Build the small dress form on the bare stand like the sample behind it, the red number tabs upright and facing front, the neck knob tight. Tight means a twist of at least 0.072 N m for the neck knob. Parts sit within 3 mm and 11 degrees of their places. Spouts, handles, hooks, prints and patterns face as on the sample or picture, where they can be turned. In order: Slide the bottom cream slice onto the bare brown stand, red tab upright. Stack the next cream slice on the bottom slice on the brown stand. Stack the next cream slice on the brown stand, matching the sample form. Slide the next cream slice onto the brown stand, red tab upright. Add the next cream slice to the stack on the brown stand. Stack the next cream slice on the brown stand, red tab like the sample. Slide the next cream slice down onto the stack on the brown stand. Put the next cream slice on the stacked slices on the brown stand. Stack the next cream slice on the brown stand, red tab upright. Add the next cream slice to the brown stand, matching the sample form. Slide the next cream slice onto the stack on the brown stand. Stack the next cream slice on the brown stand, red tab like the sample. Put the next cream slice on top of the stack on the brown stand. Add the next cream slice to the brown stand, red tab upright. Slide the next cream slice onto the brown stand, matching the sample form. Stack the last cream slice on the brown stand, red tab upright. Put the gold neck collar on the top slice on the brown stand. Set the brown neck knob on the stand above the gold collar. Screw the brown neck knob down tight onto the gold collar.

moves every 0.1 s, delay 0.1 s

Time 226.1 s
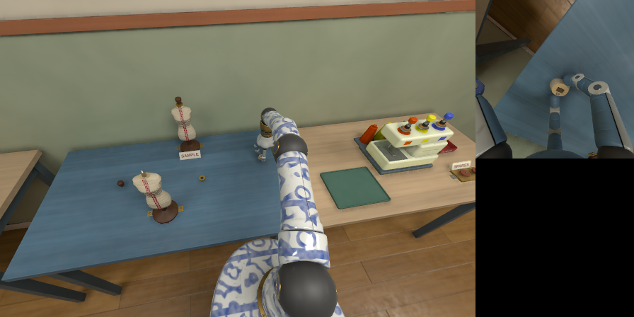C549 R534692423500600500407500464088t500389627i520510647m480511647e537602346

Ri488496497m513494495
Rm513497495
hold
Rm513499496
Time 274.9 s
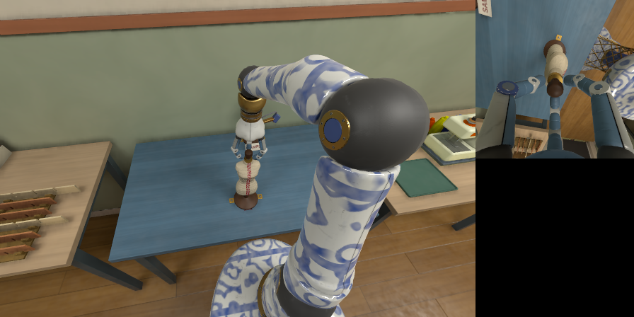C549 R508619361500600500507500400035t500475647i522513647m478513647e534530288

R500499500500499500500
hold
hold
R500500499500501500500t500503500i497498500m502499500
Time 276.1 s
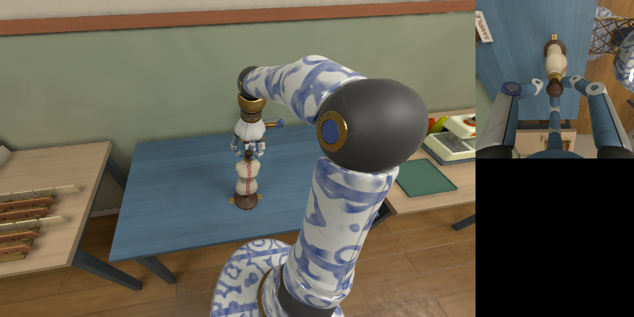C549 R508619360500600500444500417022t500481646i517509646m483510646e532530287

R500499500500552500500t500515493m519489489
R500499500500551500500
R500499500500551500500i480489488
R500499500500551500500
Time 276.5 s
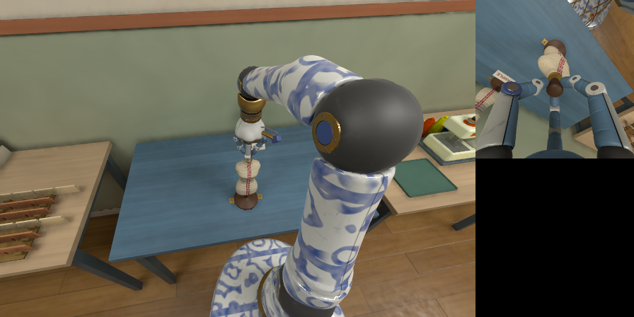C549 R508619360500600500402500480022t500481646i517509646m484510646e531530287

R500499500500552500500
R500499500500551500500
R500499500500551500500
R500499500500551500500
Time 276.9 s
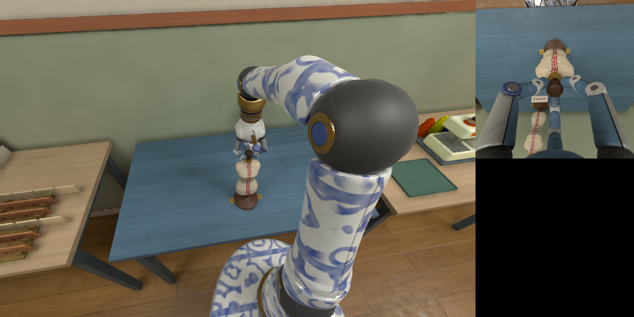C549 R508619360500600500416500555022t500481646i517509646m484510646e530530287

R500499500500552500500
R500499500500552501500
R500499500500552500500
R500499500500551500500
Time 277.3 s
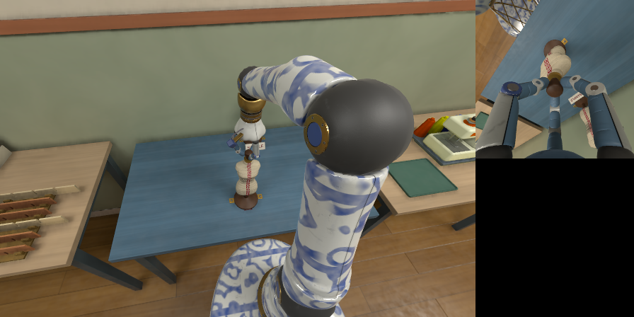C549 R508619360500600500480500598022t500481646i516509646m484510646e528530286

R500499500500551500500
R500499500500551500500
R500499500500551500500
R500499500501552500500
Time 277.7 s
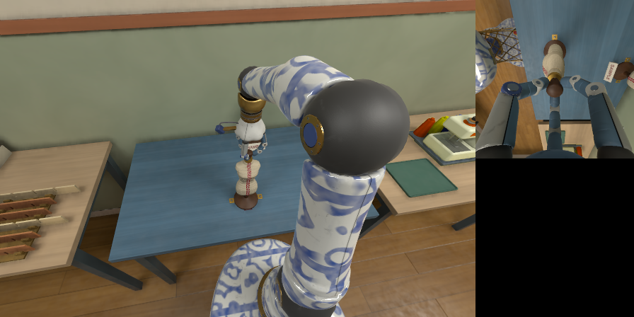C549 R508619360500600500554500584022t500481646i516509646m484510646e527530286

R500499500500552500500
R500499500500551500500
R500499500500551500500
R500499500500552500500
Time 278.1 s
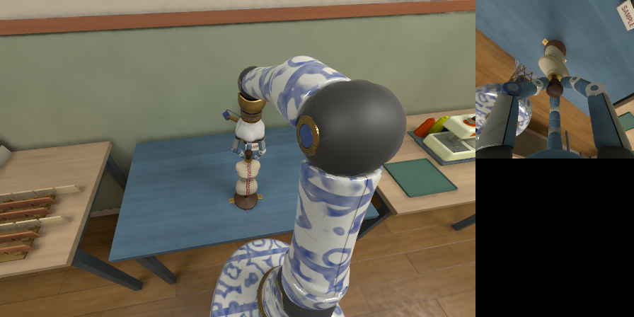C549 R508619360500600500598500521022t500482646i516509646m484510646e527530286

R500499500500552500500
R500498500500551500500
R500498500500551500500
R500499500500552500500
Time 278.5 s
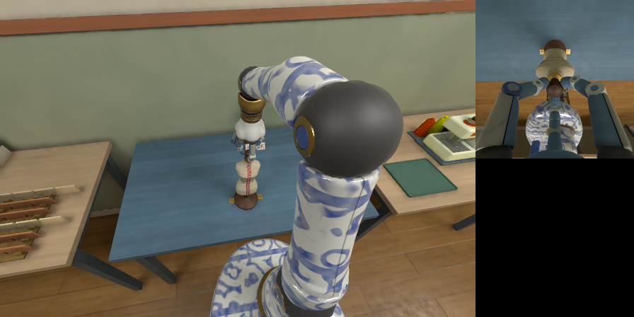C549 R508619360499600500584500446022t500482646i516509646m484510646e526530286

R500499500500548499500
R500498500500529499500
R500498500500511500500
hold
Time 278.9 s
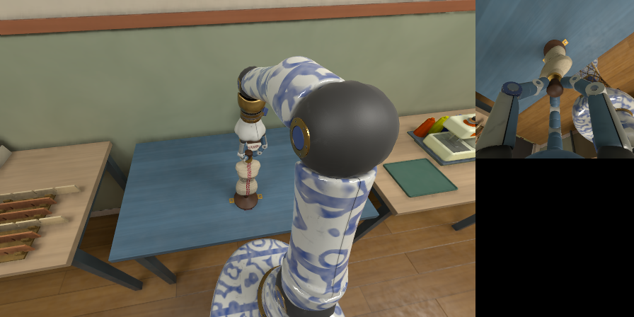C549 R508619360500600500543500410022t500482646i516509646m484510646e525530285

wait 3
R500497500
hold
hold
R500497499500499500500t500507497i489494495m510494495
R500498500500498500500t500499500i500499500m501500500
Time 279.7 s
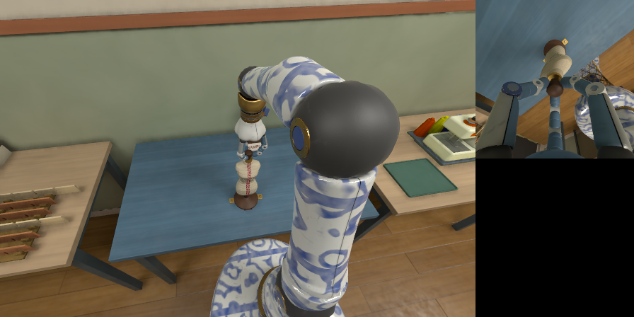C549 R508619360500600500543500410022t500482646i516509646m484510646e525530285

R500498500500495500500i501500500m499501500
R500498500500489500500t500499500i501501500m499501500
R500499500500473500500t500498499i501501499m499501499
R501500499500457500500i502501499m498501499
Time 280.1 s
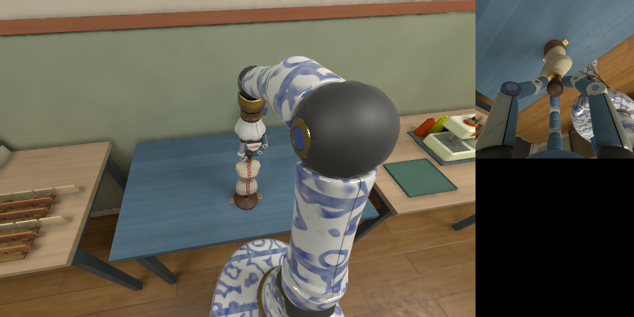C549 R508619361500600500556500417026t500480646i518511647m482511646e525530285

R501500499500450500500t500498500
R500500500500449500500t500498500i502501500m498501500
R500500500500449500500t500498501i502501501m498501501
R500500500500449500500t500498501
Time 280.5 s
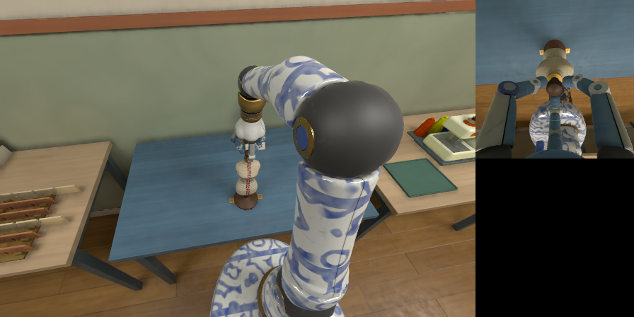C549 R508619361500600500597500477031t500477645i520512646m480512646e526530286

R500500500500448500500t500498501
R500500500500448500500m499500500
R500500500500449500500e506500501
R501499500500449500500t500499500i501500500
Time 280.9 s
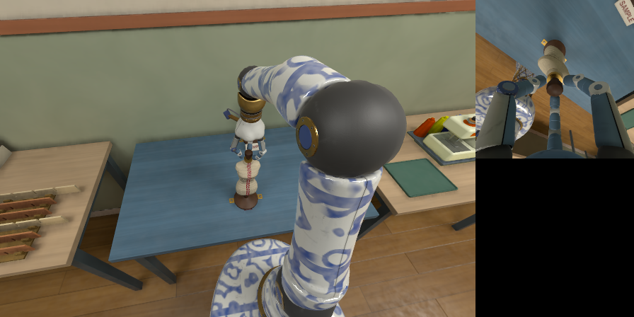C549 R508619360500600500585500552034t500475646i521512647m479512646e528530286

R501499500500448500500
R499500500500448500500
R500500500500448500500
R500500500500449500500
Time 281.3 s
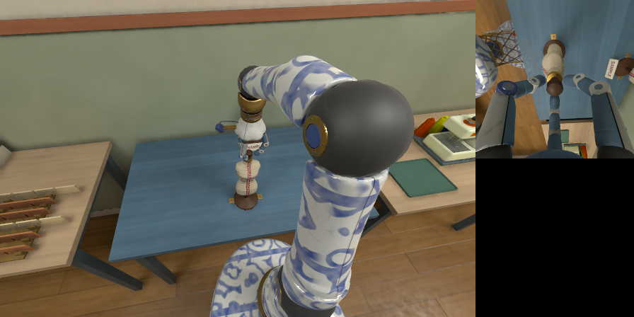C549 R508619360500600501524500597035t500474646i522512647m478512646e529530286

R500500500500449500500
R500500500500448500500
R500500500500449500500
R500499500500449500500
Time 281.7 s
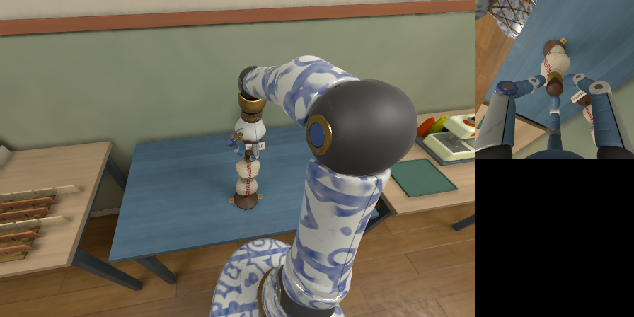C549 R508619360500600500449499586035t500474646i522512647m478512646e530530286

R500499500500448500500
R500500500500448499500
R500500500500449499500
R500500500500448500500
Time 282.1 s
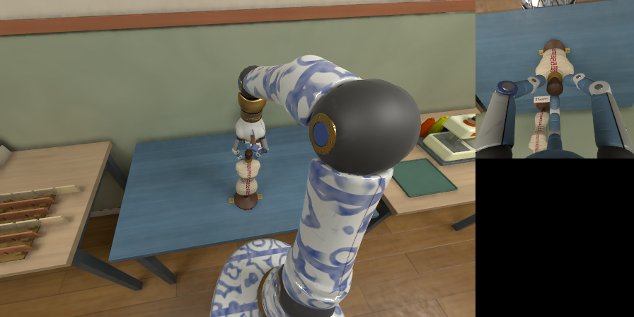C549 R508619360500600500403500525035t500474646i522512647m478512646e530530287

R501500500500448500500
R500500500500448500500
R500499500500449500500
R500499500500449500500
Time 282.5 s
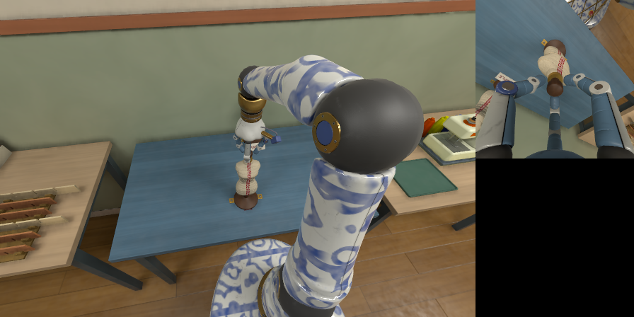C549 R508619361500600500414500449035t500474646i522512647m478512646e532530287

R500500500500448500500
R500500500500448500500
R500500500500449500500
R500500500500453500500
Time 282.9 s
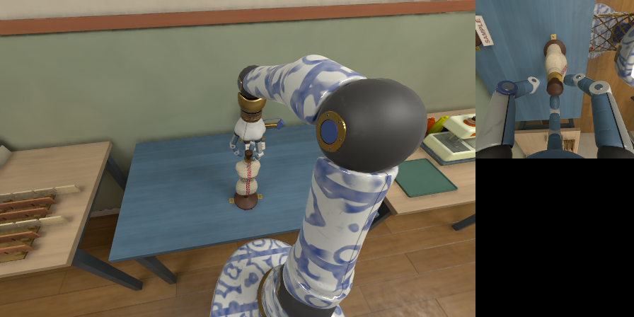C549 R508619361500600500475500403035t500474646i522512647m478512646e533530288

R500500500500470500500
hold
R500500499500498500500
hold
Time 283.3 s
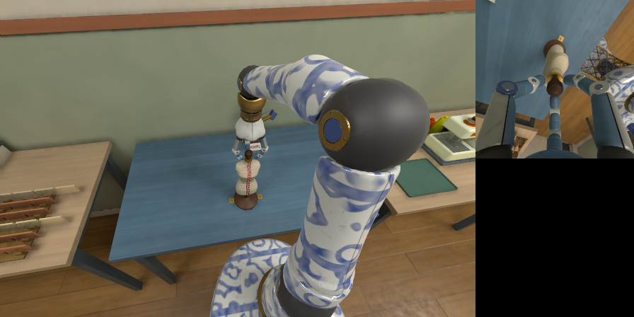C549 R508619361500600500511500401035t500474646i522512647m478512646e533530288

hold
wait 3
R500501500
hold
hold
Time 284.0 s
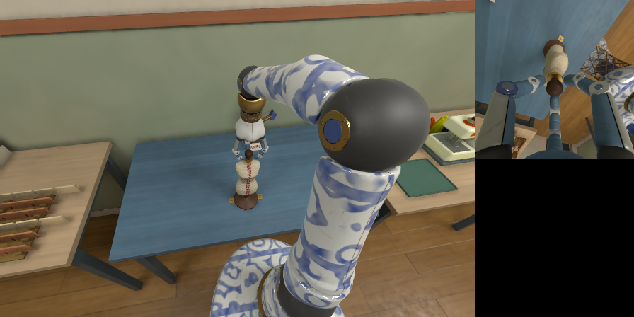C549 R508619360500600500511500401035t500474646i522512647m478512646e533530288

hold
R500500500500501500500t500505500i495498500m504498500
R500500500500503500500
R500500500500505500500i495498500
R500499500500510500500i499499500m501499500
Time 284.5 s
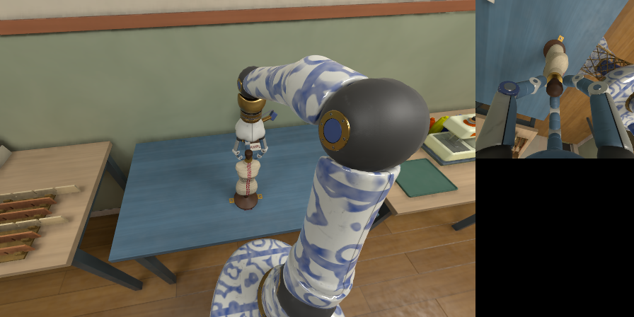C549 R508619360500600500508500400027t500478646i519511647m481511646e533530288

R500499500500526500500t500505498i493496497m506497498
R500500500500541500500t500510496i487492493m512493494
R500500500500548500500m512493494
R500499500500548500500t500511495i486492492m513492493
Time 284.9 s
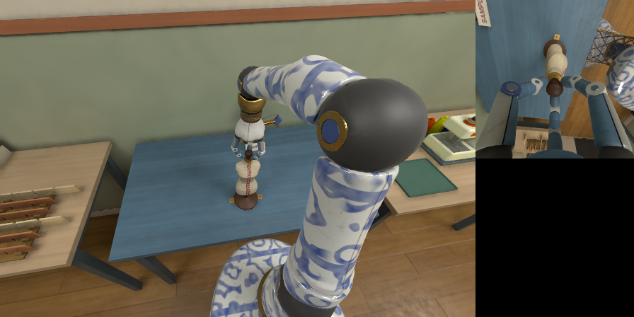C549 R508619360500600500463500407023t500480646i517509646m483510646e532530288

R500499500500548500500t500512494i484491491m514492492
R500499500500548500500t500514494i482490490m516490491
R500499500500549500500t500515493i480489488m518489489
R500499500500549500500
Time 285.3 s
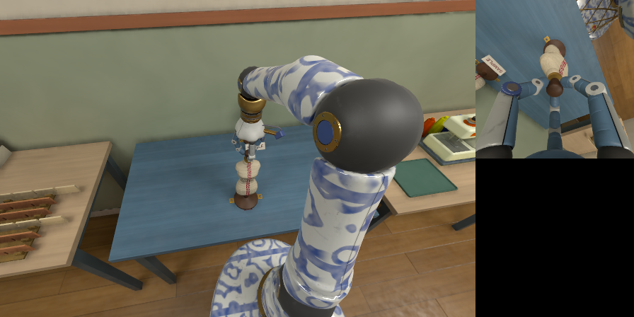C549 R508620360500600500410500456022t500481646i516509646m484509645e531530287

R500499500500548500500
R500499500500545500500
R500499500500529500500
hold
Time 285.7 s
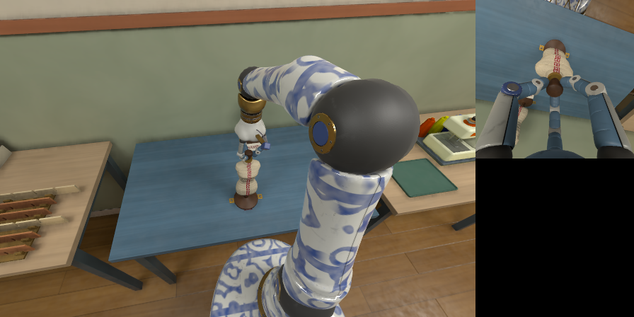C549 R508620360500600500403500522022t500481646i516509646m484509645e530530287

Rt500512494i483491491m515491491
Rt500510495i487493493m512493493
R500499500500504500500
R500499500500523500500m512493494
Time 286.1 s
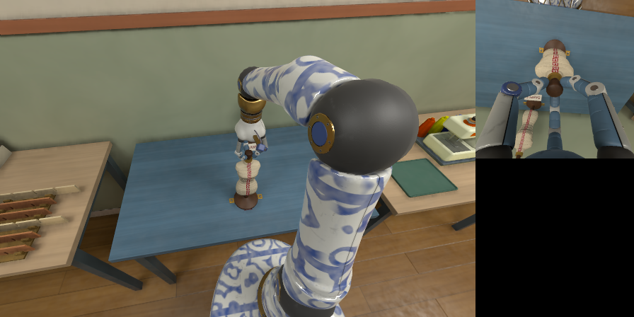C549 R508620360500600500404500526022t500481646i516509646m484509645e530530287

R500499500500543500500
R500499500500553500500t500511495i485492492m513492493
R500499500500555500500t500513494i483491491m516491491
R500499500500555500500t500514493i481490489m518490490
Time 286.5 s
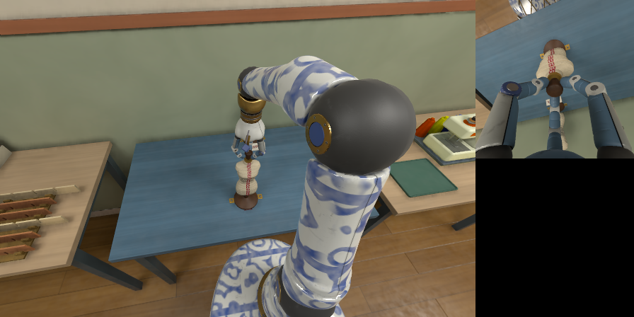C549 R508620360500600500438500579022t500481646i516509646m484509645e529530286

R501499500500551500500t500515493m519489489
R500499500500532500500
Ri480489489m518489489
R500499500500502500500t500512494i483491491m515491491
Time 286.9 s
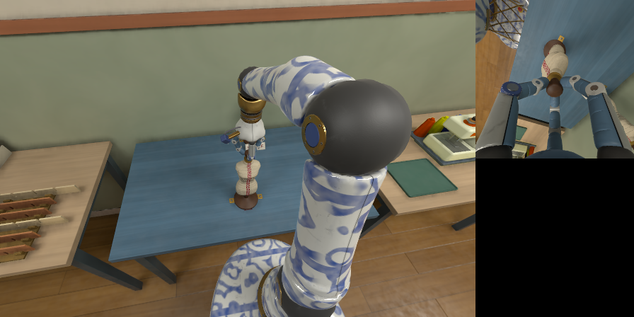C549 R508620360500600500493500600022t500481646i516509646m484509645e528530286

Rt500510495i487493493m512493493
hold
R500499500500503500500
R501499500500523500500
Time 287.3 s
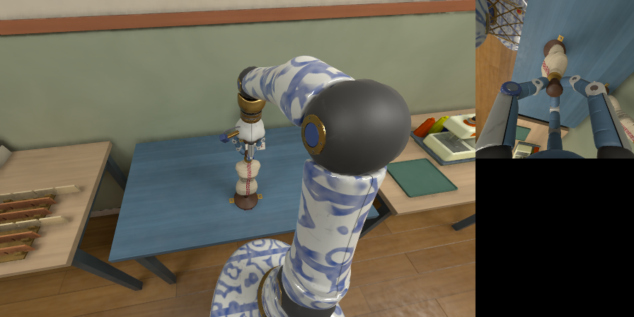C549 R508620361500600500494500600022t500481646i516509646m483509645e528530286

R501499500500544500500
R500499500500553500500t500511495i485493492m513492493
R500499500500555500500t500513494i483492491m515491492
R500499500500555500500t500515493i481490489m517490490
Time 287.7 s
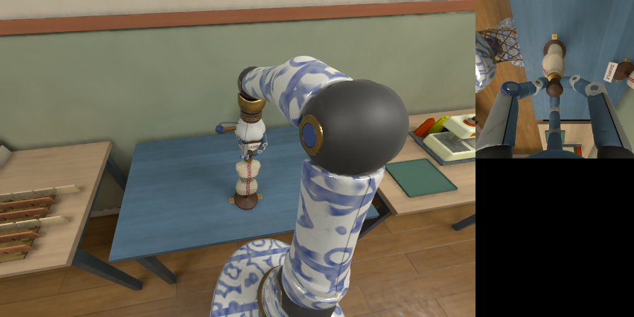C549 R508620361500600500555500583022t500481646i516509646m484509645e527530286

R500499500500551500500m519489489
R500499500500532500500
hold
Rt500512494i484491491m516491491
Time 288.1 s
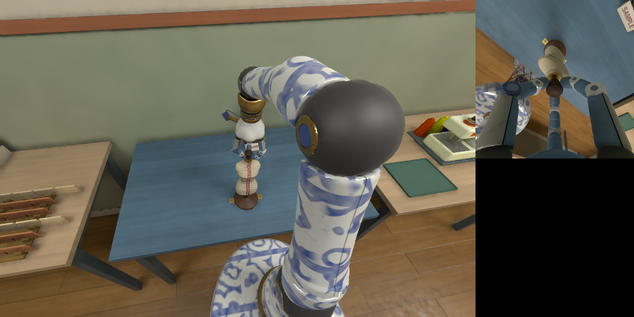C549 R508620361500600500593500538022t500481646i516509646m484509645e527530286

Rt500510496i487493494m513493494
hold
Ri487493493
R500499500500511500500
R500499500500532500500
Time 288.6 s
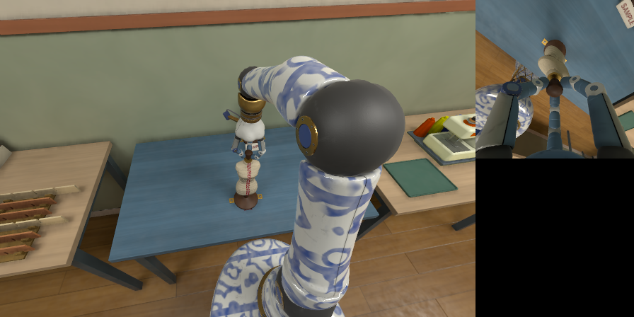C549 R508620361500600500595500532022t500481646i516509646m483510646e527530286

R500499500500545500500t500511495i486492492m514492492
R500499500500549500500t500513494i484491491m516491491
R500499500500550500500t500514493i482490489m518489489
R500499500500550500500t500515493i481489489m519489489
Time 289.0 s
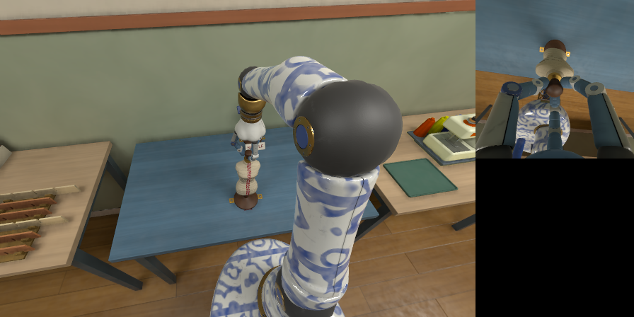C549 R508620361500600500592500461022t500481646i516509646m483509645e526530286

R500499500500550500500
R500499500500551499500
R500499500500539499500
R500499500500518500500
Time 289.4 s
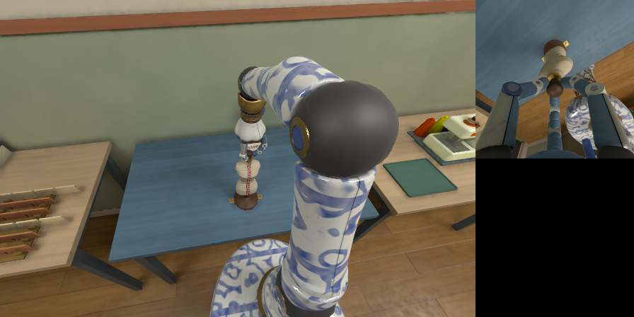C549 R508620361500600500546500411022t500482646i516509646m484510645e525530286

hold
hold
R500499500500499500500t500509496i488493494m512493494
R500499500500498500500t500503499i496498498m504497498
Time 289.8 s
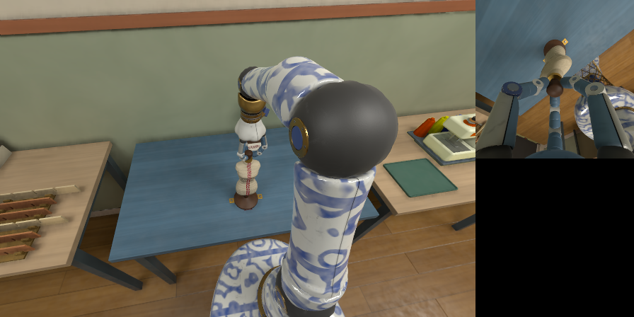C549 R508620361500600500543500410022t500481646i516509646m484510645e525530286

R500499500500495500500t500499500i501500500m499500500
R500500500500489500500t500499500i501500500m499501500e504500500
R500500500500473500500t500498500i501501500m499501500
R500500500500457500500t500498500i502501500m498501500
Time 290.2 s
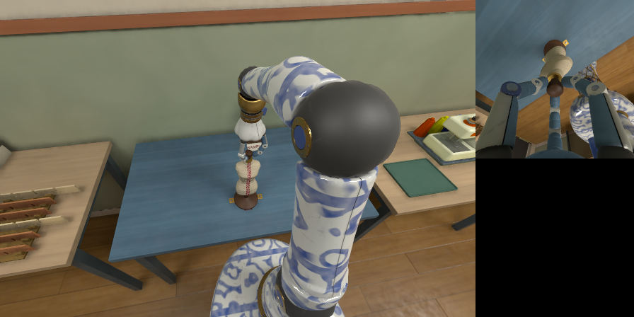C549 R509619361500600500561500421026t500479646i518511646m481511646e526530286

R500500500500450500500t500497500m498501500
R500500500500448500500
R500500500500448500500i502501500
R500500500500448500500t500499500i502501500m499501500
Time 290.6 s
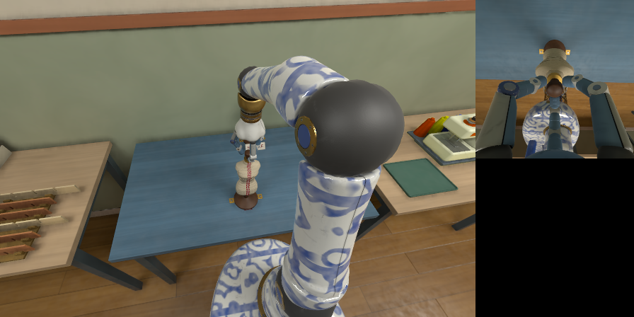C549 R508619361500600500599500486031t500476646i520512646m480512646e527530286

R501500500500448500500t500499500i502501500m499501500
R500500500500449500500t500498500
R500499500500449500500m499501500
R500499500500449500500
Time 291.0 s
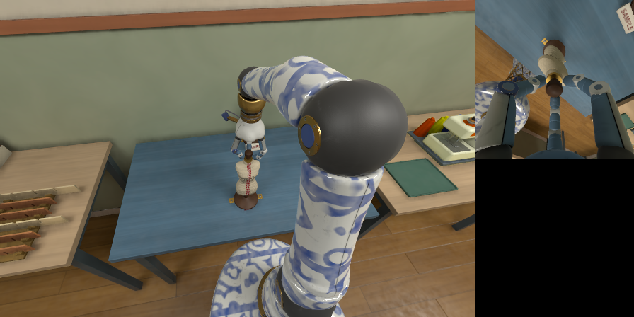C549 R508619361500600500580500560034t500475646i521513647m479513646e527530286

R500500500500449500500
R500500500500449500500
R500500500500448500500
R500500500500448500500
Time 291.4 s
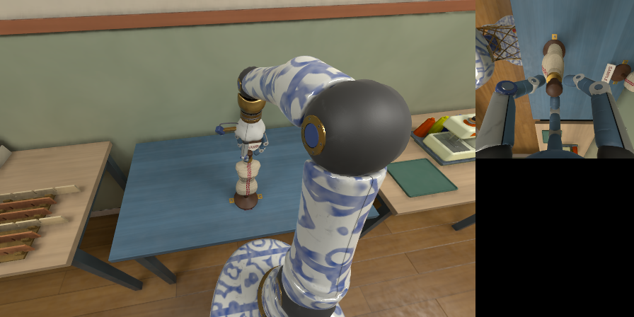C549 R508619361500600501514499599035t500474646i522513647m478513646e528530286

R500500500499449500500
R500500500499449500500
R500500500500449500500
R501499499500449500500
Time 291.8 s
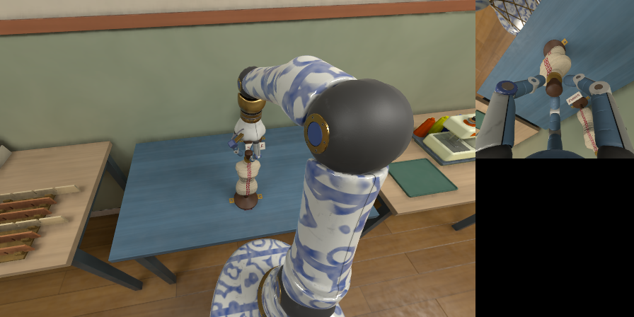C549 R508620361500600500441500581035t500474646i522513647m478513646e529530287

R500499500500448500500
R500500500500448500500
R500500500500449500500
R500500500500449500500
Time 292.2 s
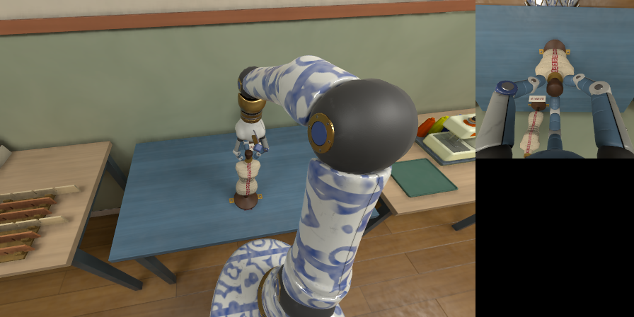C549 R509619361500600500401500516035t500474646i522513647m478513646e530530287

R500500500500448500500
R500500500500448500500
R500499500500449500500
R500499500500449500500
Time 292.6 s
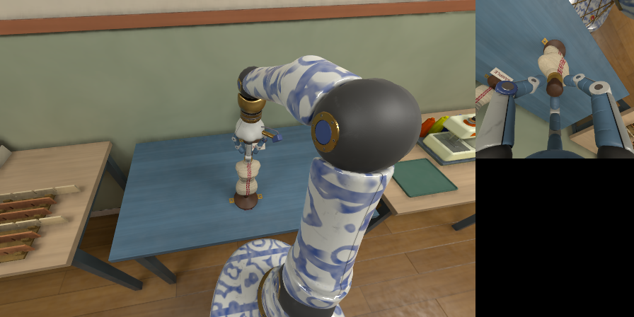C549 R508619361500600500419500441035t500474646i522513647m478513646e531530287

R500500500500448500500
R500500500500449500500e507500501
R500500500500449500500
R501500500500452500500
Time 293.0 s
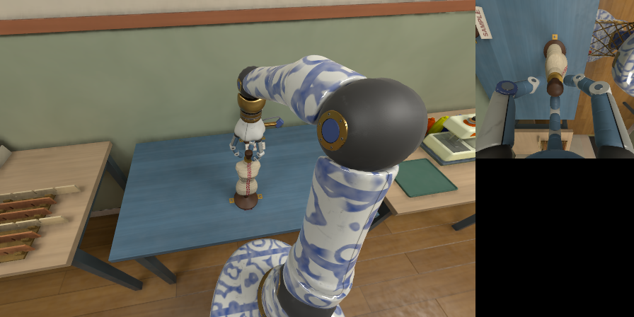C549 R508620361500600500484500401035t500474646i522513647m478513646e533530288

R500500500500470501500
R500500499500490501500
hold
R500499500
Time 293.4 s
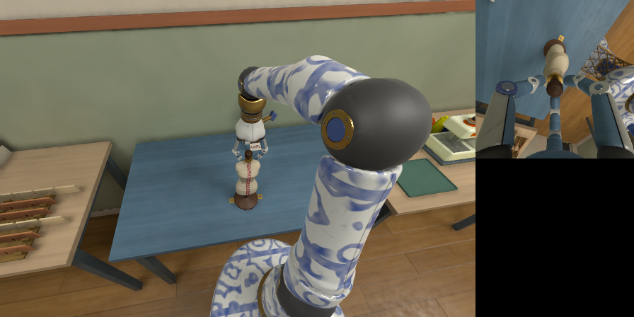C549 R508620360500600500511500401035t500474646i522513647m478513646e534530288

Rt500502500i498499500m501499500
R500500500500501500500t500504500i496498500m503498500
R500500500500502500500t500504500
R500500500500505500500t500504500i496497500
R500500500500511500500t500504500i497498500m503498500
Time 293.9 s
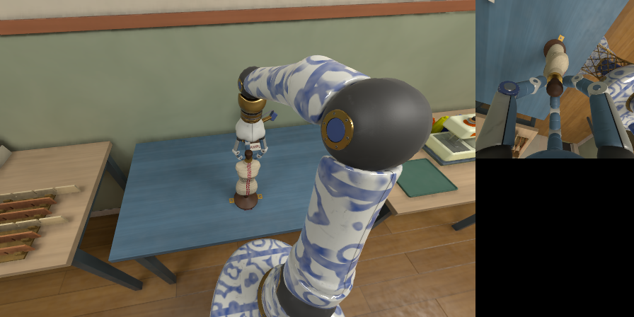C549 R508620361500600500508500400028t500478646i519511647m481512646e534530288

R500500500500528500500t500501500i499500499m501499500
R500500500500546500500t500504498i493496497m505497498
R500500500500553500500t500507496i488494494m509494495
R500500500500554500500t500511495i484491492m513492493
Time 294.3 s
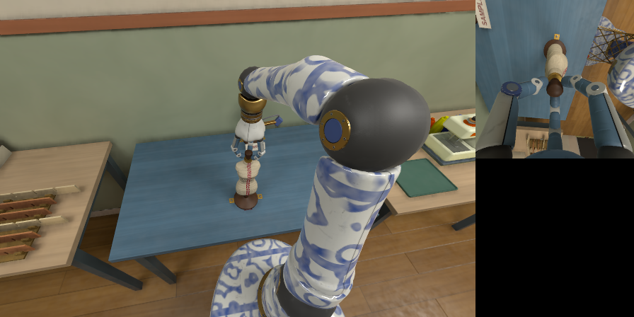C549 R509620361499600500458500409024t500480646i517510646m482511646e533530288

R500499500500555500500t500512495i483490491m515491492
R500499500500551500500t500513494i482489489m516491491
R500499500500532500500t500514493i480488488m518490490
R500499501500512500500
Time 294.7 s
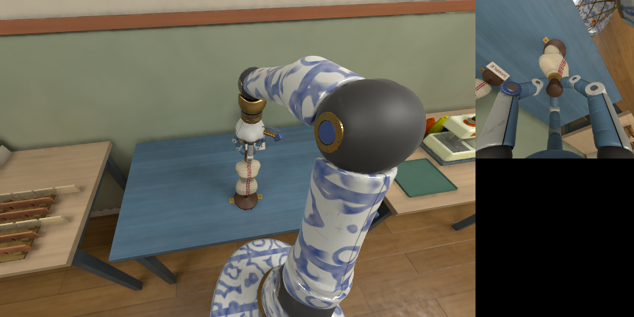C549 R509620360500600500407500463022t500481645i516509646m483510645e532530287

Rt500512494i483490490m515491492
Rt500509496i486492493m511493494
R500499500500503500500t500512494i483490490m514491492
R500499500500522500500t500513494i481489489m516490491
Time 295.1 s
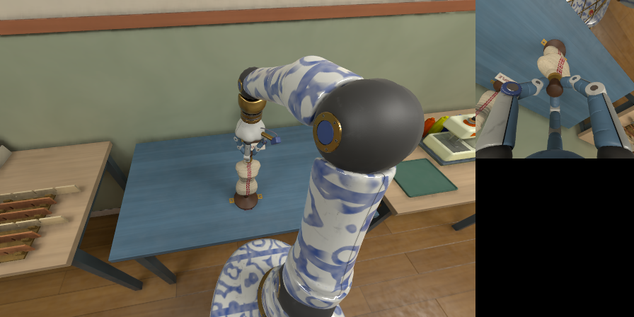C549 R508620361500600500405500468022t500481645i516509646m484510645e531530287

R500499500500543500500t500512494i483490490m514491492
R500499500500553500500t500510496i485492492m512493494
R500499500500555500500t500512494i483490490m514492492
R500499500500555500500t500513494i481489489m516490491
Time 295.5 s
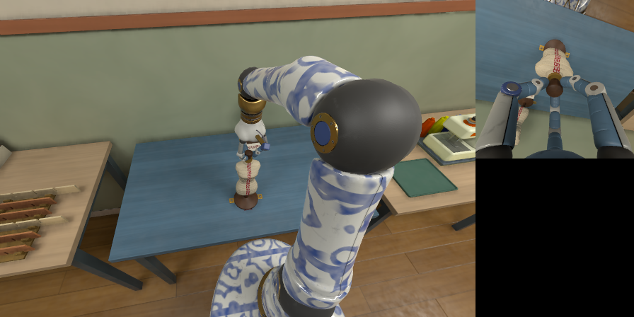C549 R508620360500600500405500531022t500481646i516509646m484510645e530530287

R500499500500551500500t500514493i480489488m517490490
R500499500500532500500
R500499500500512500500
Rt500512494i484490490m514492492
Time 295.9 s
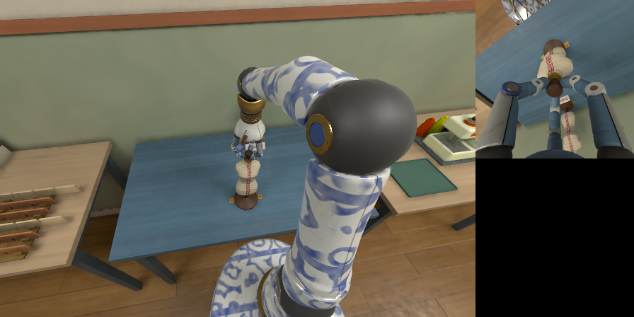C549 R508620360500600500438500579022t500481645i516509646m484510645e529530287

Rt500509496i487492493m511493494
hold
hold
R501499500500522500500
R501499500500546500500
